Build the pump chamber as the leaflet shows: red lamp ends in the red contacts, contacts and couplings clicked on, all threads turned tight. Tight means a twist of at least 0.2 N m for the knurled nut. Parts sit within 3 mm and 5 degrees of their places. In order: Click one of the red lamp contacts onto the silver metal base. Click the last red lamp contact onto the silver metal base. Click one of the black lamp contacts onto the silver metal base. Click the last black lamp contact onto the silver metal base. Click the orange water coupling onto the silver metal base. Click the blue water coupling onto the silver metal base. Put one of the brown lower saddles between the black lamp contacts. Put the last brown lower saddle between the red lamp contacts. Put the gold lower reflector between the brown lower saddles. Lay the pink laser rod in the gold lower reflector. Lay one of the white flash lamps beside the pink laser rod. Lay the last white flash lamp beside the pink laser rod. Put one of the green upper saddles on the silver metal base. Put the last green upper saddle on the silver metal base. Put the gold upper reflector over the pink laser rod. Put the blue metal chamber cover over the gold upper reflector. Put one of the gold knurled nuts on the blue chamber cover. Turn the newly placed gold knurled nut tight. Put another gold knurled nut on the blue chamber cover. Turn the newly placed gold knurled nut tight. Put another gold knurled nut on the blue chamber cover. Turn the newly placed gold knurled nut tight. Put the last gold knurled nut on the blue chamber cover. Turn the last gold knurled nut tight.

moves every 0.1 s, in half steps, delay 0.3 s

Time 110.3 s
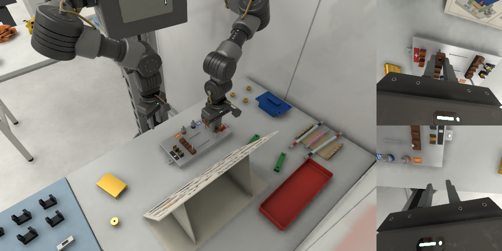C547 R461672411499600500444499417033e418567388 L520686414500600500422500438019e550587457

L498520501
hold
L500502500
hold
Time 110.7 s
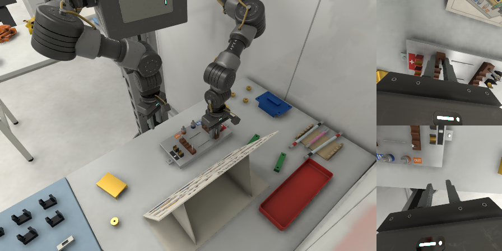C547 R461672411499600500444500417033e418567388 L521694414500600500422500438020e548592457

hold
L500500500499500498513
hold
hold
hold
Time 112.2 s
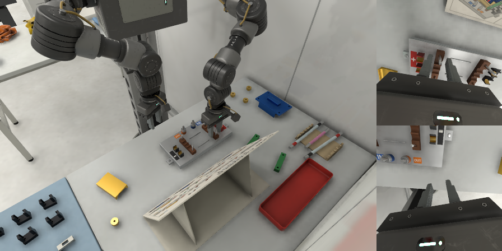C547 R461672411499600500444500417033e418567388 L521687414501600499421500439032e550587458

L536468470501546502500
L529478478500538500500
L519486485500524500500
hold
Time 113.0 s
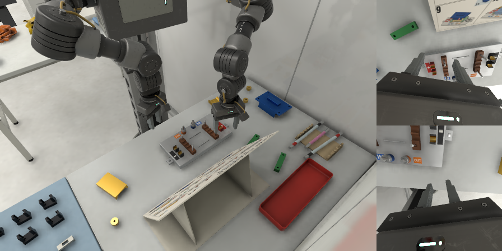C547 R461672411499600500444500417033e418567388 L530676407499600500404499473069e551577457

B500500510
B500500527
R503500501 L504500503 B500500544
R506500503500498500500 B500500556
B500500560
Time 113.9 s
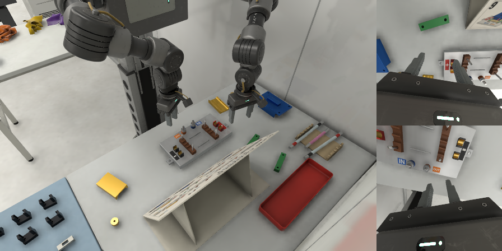C547 R483672417499600500461500408033e447567386 L551676426500600500410499456069e563577481

R495500496 L495500494500502500500 B489500501
B474500499
L494496505 B460500500
B450500500
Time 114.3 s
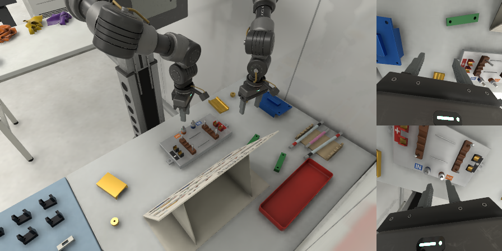C547 R490672421499600500468500405033e453567388 L557676434499600500414499449069e563577489

B447500501
B449500501
R498498501500502500500 B455500501
B469500500
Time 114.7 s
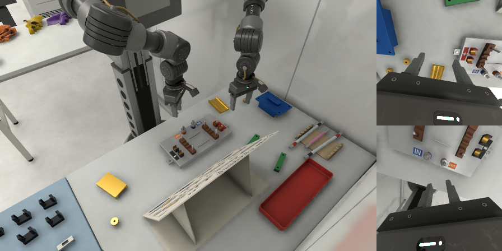C547 R477672433499600500468500405033e439566402 L544676446499600500413499450069e550577503

B484500500
R511508490
hold
hold
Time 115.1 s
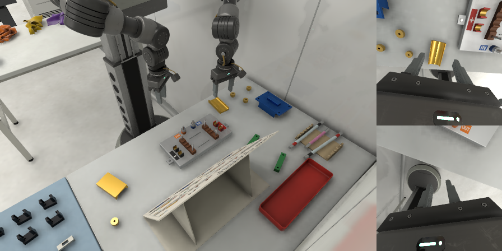C547 R464671447500600500467500406033e429567413 L531675461500600499414500450069e540577514

hold
hold
hold
hold
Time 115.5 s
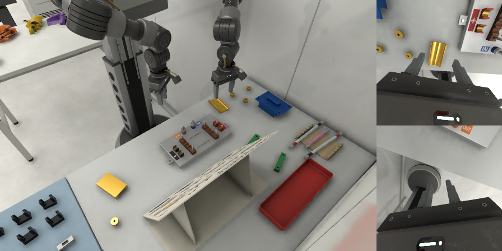C547 R466672446499600500467500406033e429567413 L533676460499600500414499450069e540577514

hold
hold
hold
L498506501
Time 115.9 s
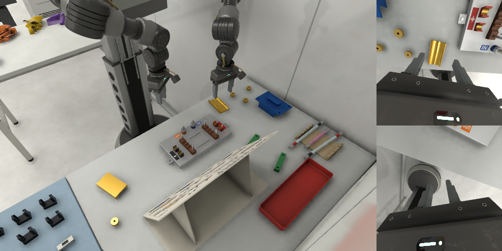C547 R465672446500600500467500406033e429567413 L532676460500600500414499450069e540577514

L498518501
L499536503
L497548504
L496554505
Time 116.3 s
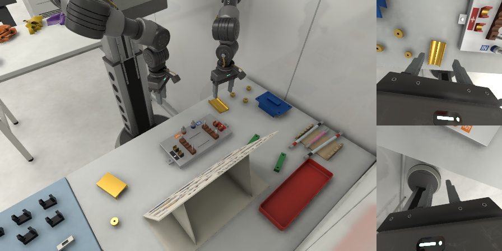C547 R465672447500600500467500406033e429567413 L532677460500600500414499450069e540579513

L497548504
L499534503
L500518500
L502506499
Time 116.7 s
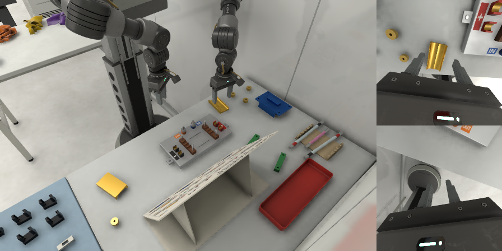C547 R465672446500600500467500406033e429567413 L532687461499600500414499450069e538586513

hold
hold
hold
L502506504502498499500
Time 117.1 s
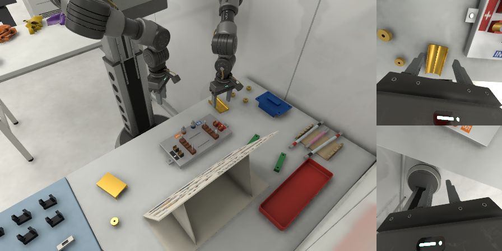C547 R465672446500600500467500406033e429567413 L532691461500600500414500450069e537588512

L505516504
L505528504499498498500
L504532503499498498500
L501526502500498500500
L500516500500500500460
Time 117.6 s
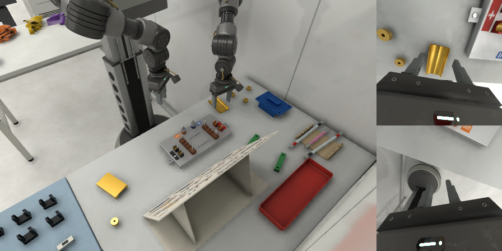C547 R465672446500600500467500406033e429567413 L532693461500600500414500449069e536591512

L500508500500500500460
L500504500500500500460
L500502500500500500460
L500502500500500500490
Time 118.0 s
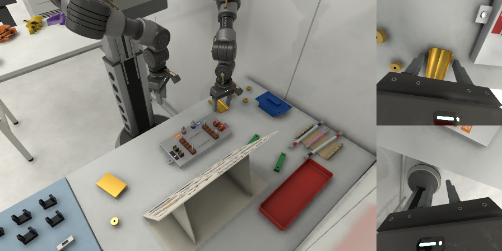C547 R465672446500600500467500406033e429567413 L533698462500600500414501448058e535594512

L500502500500500500490
L500502500500500500490
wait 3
L500492500
L498478501500502500500
L488456504500508500500
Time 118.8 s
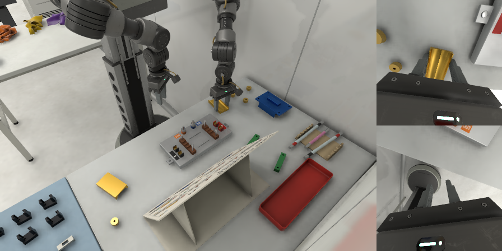C547 R465672447500600500467500406033e429567413 L533698462500600500415501448052e535594512

L474438507500516500500
L458424510500526500500
L445420515501536502500
L441422517501540502500
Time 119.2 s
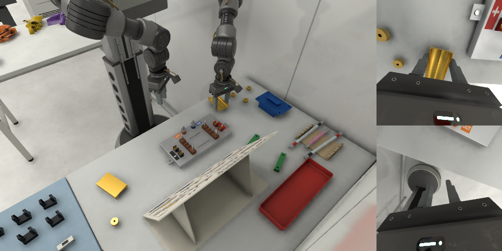C547 R465672446499600500467500406033e429567413 L530690462501600500412501453052e538587513

L445428515502538499500e499436494
L458444510502528499500e496446493
L474466507501516502500
L488484502501508502500
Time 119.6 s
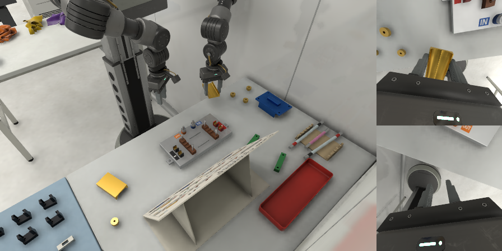C547 R465672446500600500467500406033e429567413 L518674465501600500402501479052e540574513

L496496502
hold
hold
hold
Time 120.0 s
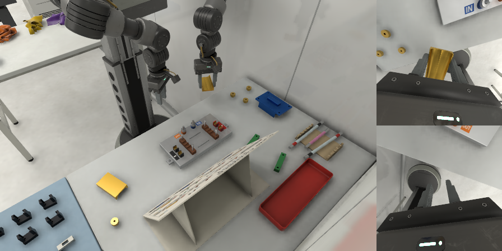C547 R465672446500600500467500406033e429567413 L515669466501600500401501487052e539569513

B503500494
B509500484
B515500472
L499502494 B521499460
R499502494 B527499450
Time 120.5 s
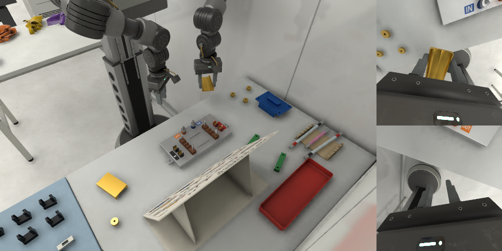C547 R464672446500600500466500406033e428567411 L515669465501600500401501488052e540569509

B532498443
R496502497 L498500496 B535498436
B538497429
B541497425
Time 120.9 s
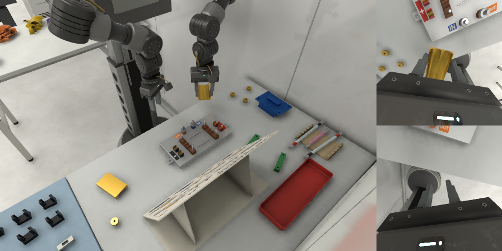C547 R457672432500600500454500411033e414567402 L509669445500600500400500500052e539570483

B542497425
B543497424
B541497424
B539497427
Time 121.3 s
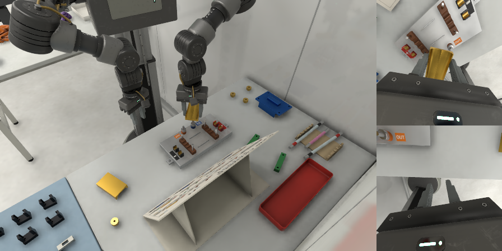C547 R440672412500600500436500423033e391567392 L494669413500600500403500522052e531570443

B537497433
B533498441
B529498448
B524499457
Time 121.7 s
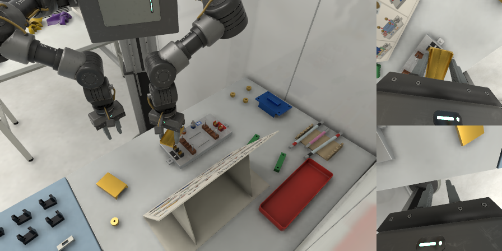C547 R418672395500600500420500440033e367567388 L471670384500600500410500544052e515570406

B519499467
R504496503 B512499478
L505496504 B506499489
hold
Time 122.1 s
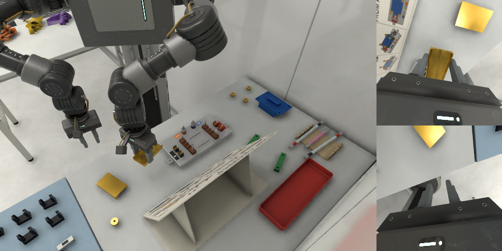C547 R402672387500600501412500452033e352567387 L452670368501600500418501557052e501570385

R505498504
hold
hold
hold
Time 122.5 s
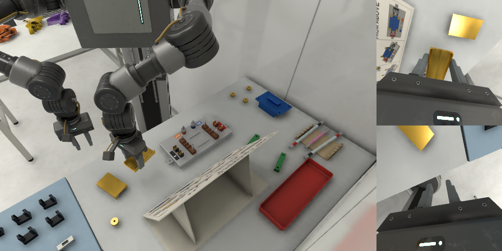C547 R400672386500600500411500455033e351567387 L449669366501600500419501559052e499569382

L509500509500502500500
L524502519500504500500
L545504535500506500500
L563508548500510500500
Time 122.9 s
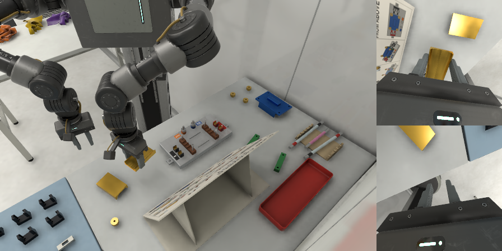C547 R400672386500600500411500455033e351567387 L449669366500600500420501559052e500569382

L575510558500512500500
L581510564503512501500
L582510566503512501500
L584510567502514499500
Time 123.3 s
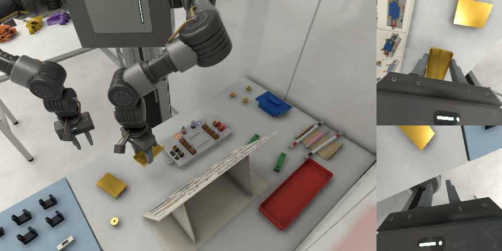C547 R400672386500600500411500455033e351567387 L460671374500600499423501564052e513570383

L582510566502514499500e571500519
L578510563502512499500
R502500499 L577510561502512499500
L577514561502512499500
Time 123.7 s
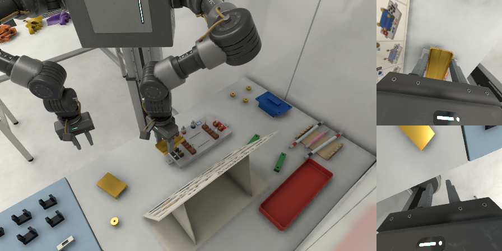C547 R400672386500600500411500455033e351567387 L477673388500600500430500571052e530570387

L565520552500510500500e574534534
L549528538500508500500e560546532
L528538524
R498500501 L509542509
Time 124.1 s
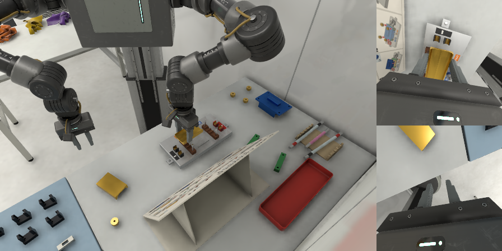C547 R400672386500600500411500455033e351567387 L494676401500600500437500577052e546574393

L501534502
L499520498
L500510500
L501504502500502500500
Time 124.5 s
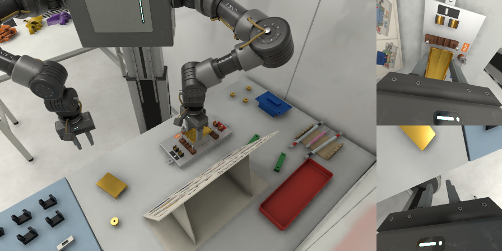C547 R400672386500600500411500455033e351567387 L499684405500600500439500579052e550583396

hold
L500498500500500500500
hold
hold
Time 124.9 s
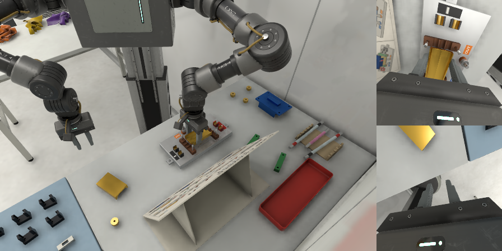C547 R400672386500600500411500455033e351567387 L499686405500600500439500579052e550584396

L498498501
hold
hold
hold
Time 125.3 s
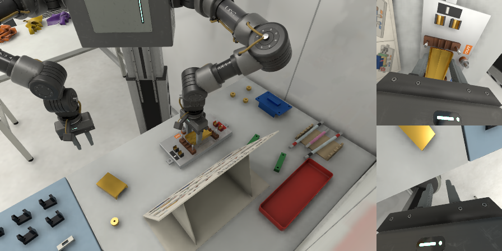C547 R400672386500600500411500455033e351567387 L499686405500600500439500579052e550584396

L504504503
L506510503500498500500
L506522503
L503530501
L500526500
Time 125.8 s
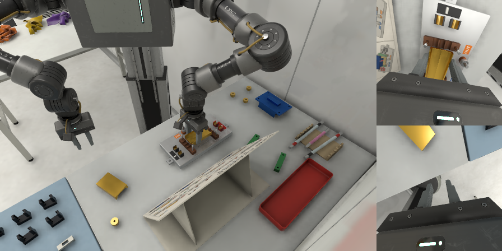C547 R400672386500600500411500455033e351567387 L499687405500600500439500579052e550585397

L498518501
hold
L500502500
hold
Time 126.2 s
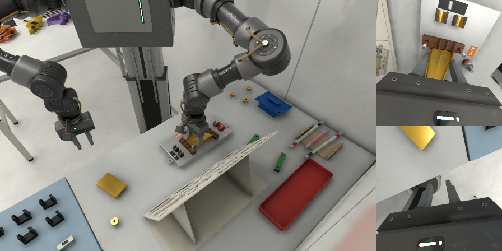C547 R400672386500600500411500455033e351567387 L500692406500600501438500579052e550589398

hold
L500500500500500500512
L500498500
hold
hold
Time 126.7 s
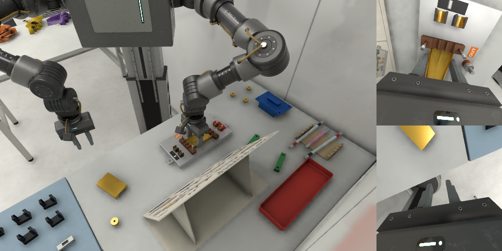C547 R400672386500600500411500455033e351567387 L500693406500600500438500579057e550589398

hold
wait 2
L500490500
L502478499500496500500
L514464497498486501500
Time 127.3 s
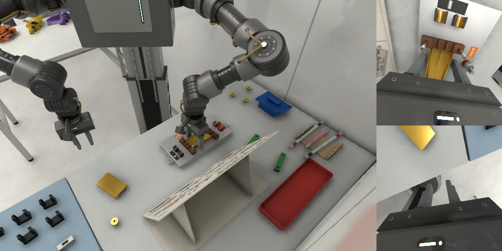C547 R400672386500600500411500455033e351567387 L500693406500600500438500579064e550589398

L532452497498476501500
L555448496497460504500e563448539
L572450492497444504466e579448556
L585460490496436502500
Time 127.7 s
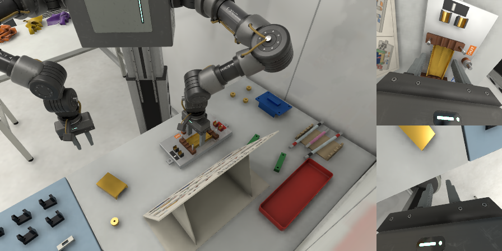C547 R400672386500600500411500455033e351567387 L503686405500600499431500573064e555584400

L588470491496436502500
L589484490495438503500e577498593
L593494488494438501500e569508593
L596498489495436498500
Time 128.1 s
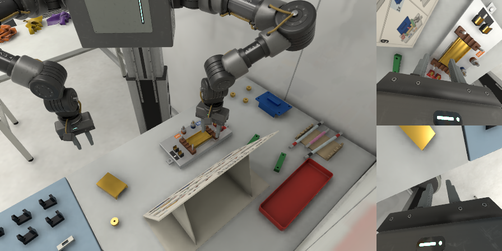C547 R400672386500600500411500455033e351567387 L520677403498600496407500536034e572575414

L597500488495436498500
L597500488495436498500
L599500487495436498500
L599500487494436497500
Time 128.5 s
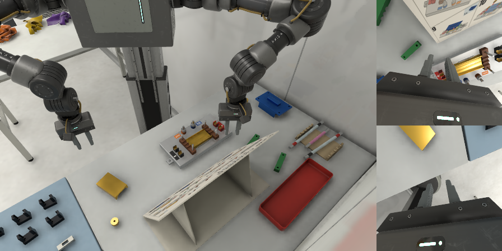C547 R400672386500600500411500455033e351567387 L540676401501600492401500489030e585576433

L600500489495436496500
L598500494495436496500
L598500498495434496500
L596498507495436496500
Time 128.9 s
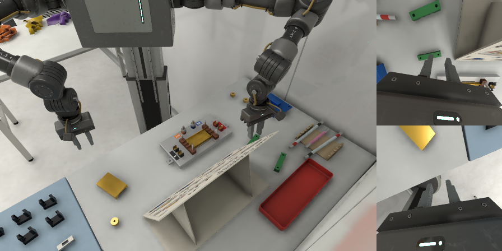C547 R400672386500600500411500455033e351567387 L562676398507599490417500444030e591576445

L596498515497436495500
L597500522497436495500
L596500524499438494500
L593500524499438494500
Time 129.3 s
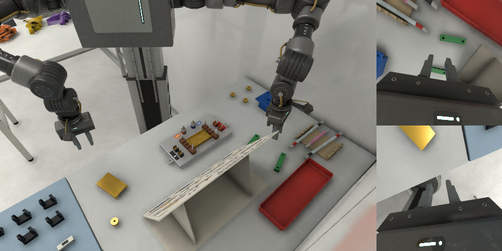C547 R400672386500600500411500455033e351567387 L583676400514599493453500412030e593576453

L592500525499438494500
L590506525501438493500e499498494
L590512525501436493500e496500479
L584528522501438493500e491508462
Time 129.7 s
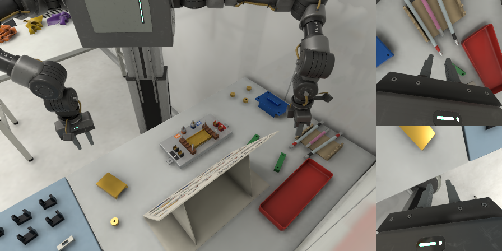C547 R400672386500600500411500455033e351567387 L603676405520598500498500400030e594577457

L576542521502438495500
L561548518502448495500
L545548513502462495500
L524538508501478497500
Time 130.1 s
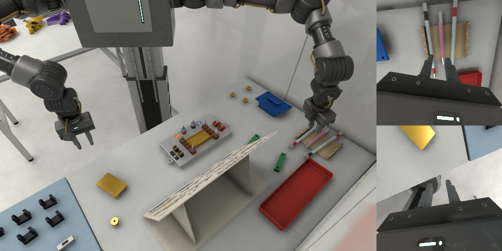C547 R400672386500600500411500455033e351567387 L621682410521597511544500410030e592578450

L509524504500490500500
L501510502
hold
hold
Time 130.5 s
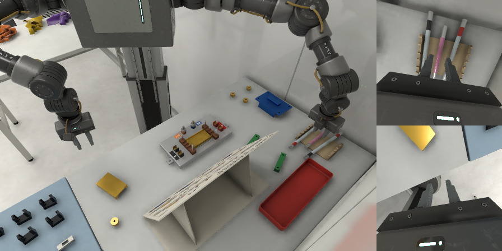C547 R400672386500600500411500455033e351567387 L628690412520597516560500420030e589584442

L500500500
hold
L503506501
L504514503
L504526503501500497500
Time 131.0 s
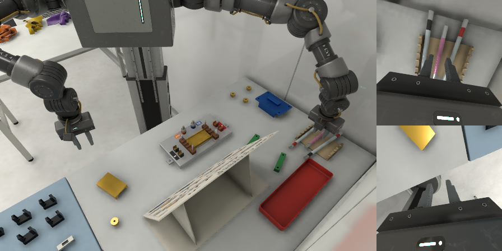C547 R400672386500600500411500455033e351567387 L628690412520597515560500420030e589585442

L503532501
L501526502
L500516500500500500478
L500508500
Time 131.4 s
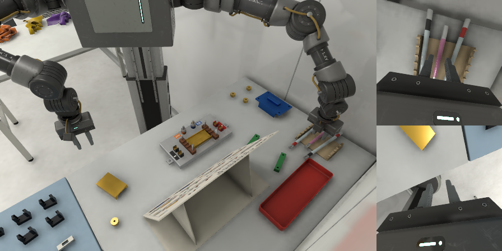C547 R400672386500600500411500455033e351567387 L628695412521596516560500420030e587588440

hold
hold
hold
L500500500
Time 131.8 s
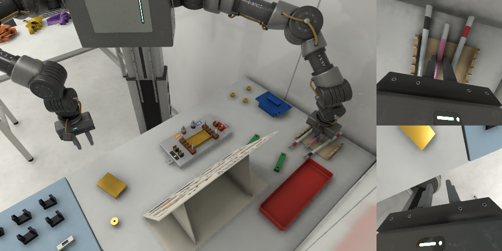C547 R400672386500600500411500455033e351567387 L629698412521596516560500420011e586590439

L500500500500500500496
L498500501500500500504
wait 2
L500490500
L496478502
L484460504
